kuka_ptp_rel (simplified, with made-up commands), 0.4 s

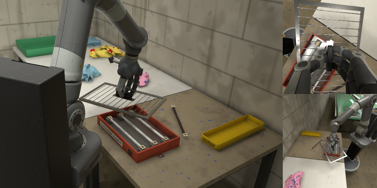R joints 10 13 0 117 0 57 -28, 527 -24 157, 8 19 -98, 99 -12 6, 9, tips 0 -17 175, 30 16 178, 0 15 177, -30 15 177. Torso joints 714. Base. Camera -610 -473 751, 86 27 -44, 33 -94 5

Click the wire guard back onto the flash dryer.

PTP_REL {A1 3.67, A2 -4.41, A3 -4.59, A4 8.64, A5 3.79, A6 -6.30, A7 7.10}
GRIP(0.0)
